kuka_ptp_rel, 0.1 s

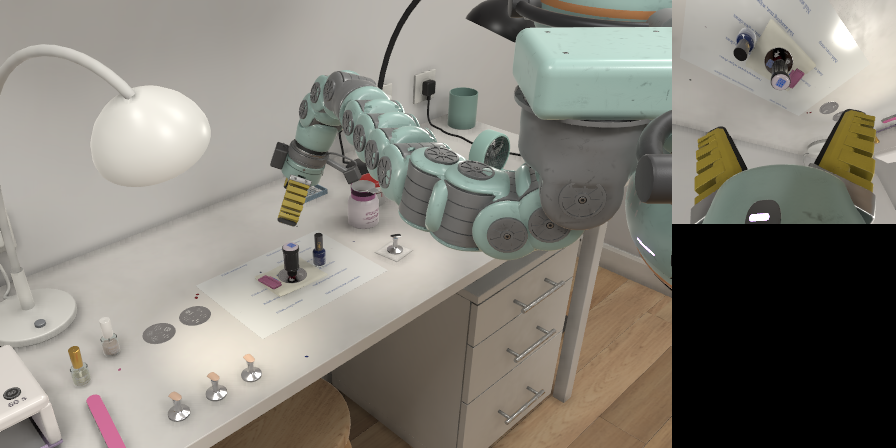R joints 8 33 29 1 11 -30 -68, 619 -358 153, 36 1 -93, -4 100 0, 87. Torso joints 522. Camera 465 683 718, 6 -86 -50, -100 -6 -2

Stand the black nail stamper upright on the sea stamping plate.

END
